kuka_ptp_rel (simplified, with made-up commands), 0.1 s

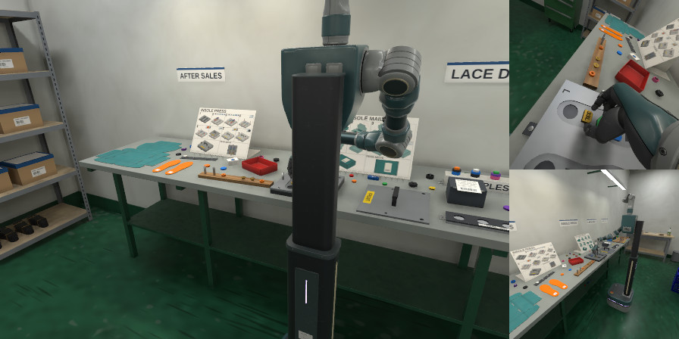R joints 42 1 -75 72 69 -56 -24, 379 241 59, -25 2 -97, 8 100 0, 19, tips 15 23 124, 15 68 125, 7 45 63, -10 42 56, -22 42 51. Torso joints 884. Base. Camera -860 -246 603, 81 46 -35, 48 -88 -4

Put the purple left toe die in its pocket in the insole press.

PTP_REL {A1 -1.74, A2 3.45, A3 0.92, A4 6.66, A5 -8.57, A6 0.47, A7 11.93}
SET_middle({middle_x 0.0, middle_y 0.0, middle_z 1.2})
SET_ring({ring_x 0.0, ring_y 0.0, ring_z 3.2})
SET_little({little_x 0.0, little_y -1.0, little_z 1.0})
